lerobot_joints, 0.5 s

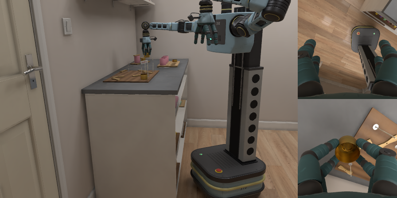R joints 98 90 -93 72 -92 95 72, 379 -631 967, 0 0 -100, 0 100 0, 30, tips 19 -22 131, 19 23 131, -19 23 131, -19 -23 131. L joints 144 75 -117 124 -65 104 -41, 350 290 1095, 0 0 -100, 0 -100 0, 112, tips 19 66 131, 19 -66 131, -19 -66 131, -19 66 131. Torso joints 673. Base. Camera 971 1411 1171, -27 -92 -27, -96 29 -4
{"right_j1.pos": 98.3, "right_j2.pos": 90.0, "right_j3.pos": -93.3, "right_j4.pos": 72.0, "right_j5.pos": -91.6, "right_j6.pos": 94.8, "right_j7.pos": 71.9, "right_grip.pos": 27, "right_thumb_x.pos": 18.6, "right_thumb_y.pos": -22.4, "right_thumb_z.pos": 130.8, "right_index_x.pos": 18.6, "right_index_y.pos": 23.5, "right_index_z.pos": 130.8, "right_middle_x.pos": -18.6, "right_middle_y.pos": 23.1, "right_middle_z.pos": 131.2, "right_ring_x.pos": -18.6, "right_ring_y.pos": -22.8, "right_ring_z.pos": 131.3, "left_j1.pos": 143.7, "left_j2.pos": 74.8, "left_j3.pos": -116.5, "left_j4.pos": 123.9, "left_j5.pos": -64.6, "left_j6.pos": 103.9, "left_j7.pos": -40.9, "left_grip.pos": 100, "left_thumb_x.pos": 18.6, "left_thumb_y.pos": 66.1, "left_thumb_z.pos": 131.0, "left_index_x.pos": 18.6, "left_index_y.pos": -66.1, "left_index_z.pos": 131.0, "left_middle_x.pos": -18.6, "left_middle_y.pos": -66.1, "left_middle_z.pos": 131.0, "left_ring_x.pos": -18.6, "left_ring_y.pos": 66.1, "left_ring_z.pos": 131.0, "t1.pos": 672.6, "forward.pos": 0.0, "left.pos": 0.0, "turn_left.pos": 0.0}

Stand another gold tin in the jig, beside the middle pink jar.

{"right_j1.pos": 98.4, "right_j2.pos": 90.3, "right_j3.pos": -93.3, "right_j4.pos": 72.4, "right_j5.pos": -91.6, "right_j6.pos": 94.9, "right_j7.pos": 72.0, "right_grip.pos": 13, "right_thumb_x.pos": 18.5, "right_thumb_y.pos": -17.9, "right_thumb_z.pos": 129.6, "right_index_x.pos": 18.6, "right_index_y.pos": 15.1, "right_index_z.pos": 128.4, "right_middle_x.pos": -18.6, "right_middle_y.pos": 14.0, "right_middle_z.pos": 128.8, "right_ring_x.pos": -18.6, "right_ring_y.pos": -13.9, "right_ring_z.pos": 128.9, "left_j1.pos": 143.8, "left_j2.pos": 75.1, "left_j3.pos": -116.5, "left_j4.pos": 124.1, "left_j5.pos": -64.6, "left_j6.pos": 104.0, "left_j7.pos": -40.9, "left_grip.pos": 100, "left_thumb_x.pos": 18.6, "left_thumb_y.pos": 66.1, "left_thumb_z.pos": 131.0, "left_index_x.pos": 18.6, "left_index_y.pos": -66.1, "left_index_z.pos": 131.0, "left_middle_x.pos": -18.6, "left_middle_y.pos": -66.1, "left_middle_z.pos": 131.0, "left_ring_x.pos": -18.6, "left_ring_y.pos": 66.1, "left_ring_z.pos": 131.0, "t1.pos": 672.6, "forward.pos": 23.2, "left.pos": -32.1, "turn_left.pos": -17.0}
